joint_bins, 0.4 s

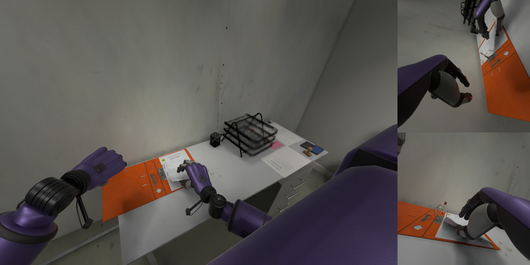R joints -3 26 -30 108 -59 -31 100, 748 -248 64, 73 24 -64, 69 -23 69, 38, tips 27 46 218, 36 108 220, 7 112 219, -22 113 213, -48 119 191. L joints 32 27 -43 119 16 -61 -19, 788 106 245, 68 13 -72, -38 90 -20, 7, tips 26 -47 218, 37 -97 219, 10 -62 126, -16 -58 117, -34 -59 109. Torso joints 552. Camera 118 -41 857, 72 -38 -57, -46 -89 1

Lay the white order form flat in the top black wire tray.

129 141 126 126 113 148 123 32 128 133 128 128 121 127 128 123 128 128 123 128 128 122 128 128 128 128 128 128 128 128 10 128 128 128 128 128 128 128 128 128 128 128 128 128 128 128 128
